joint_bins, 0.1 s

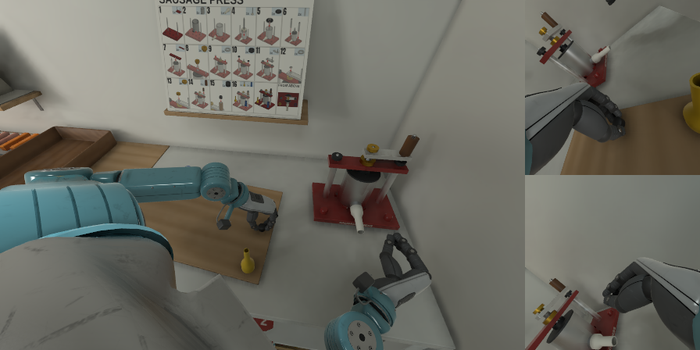R joints 37 9 -81 102 -54 -87 170, 476 46 151, 82 58 -6, 58 -82 -1, 0, tips 14 42 123, 22 50 125, 4 50 125. L joints -22 64 3 128 51 -47 8, 352 326 26, 0 0 -100, -90 45 0, 16, tips 15 -30 125, 25 -60 126, 6 -61 126. Torso joints 351. Base. Head 47 42. Camera 110 61 554, 50 54 -67, 74 -68 0

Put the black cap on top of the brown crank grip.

128 128 128 128 128 128 128 0 128 128 128 128 128 128 128 128 128 128 128 128 128 128 128 128 1 129 121 125 128 130 127 128 131 126 128 128 128 128 128 128
